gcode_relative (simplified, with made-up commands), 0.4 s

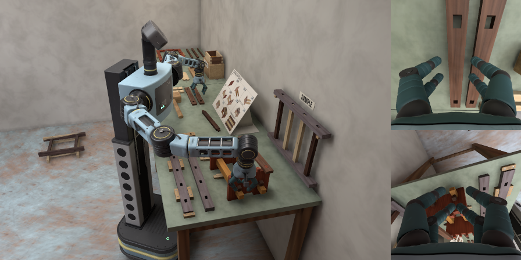R 582 -322 195, -6 21 -98, -96 -29 0, 35, tips 18 -25 131, 19 25 131, -19 8 131, -19 -8 131. L 49 744 47, 0 0 -100, -85 -53 0, 51, tips 19 34 131, 19 -33 131, -19 -33 131, -19 34 131. Base. Camera 702 -1229 1010, -28 80 -53, 95 33 0

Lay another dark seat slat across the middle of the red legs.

T1 G91 G1 X0.0 Y0.0 Z0.0 A0.0 B0.0 C0.0 S34.3
T2 G91 G1 X0.3 Y-1.0 Z0.0
